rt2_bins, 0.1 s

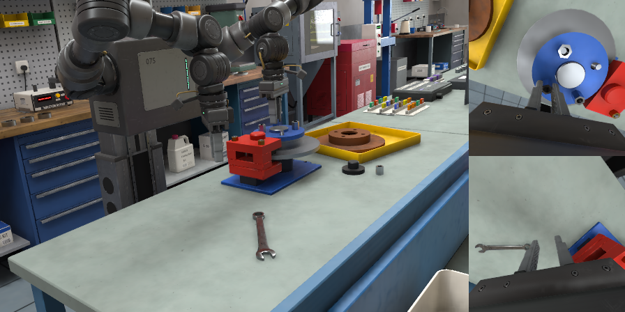R 460 -160 142, -1 0 -100, -79 61 0, 32. L 394 181 155, 0 0 -100, 17 -99 0, 18. Base. Camera 1210 -950 459, -63 72 -29, 76 64 -7

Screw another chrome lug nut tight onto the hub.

0 128 128 128 128 128 128 181 128 128 128 128 128 86 231 128 128 128
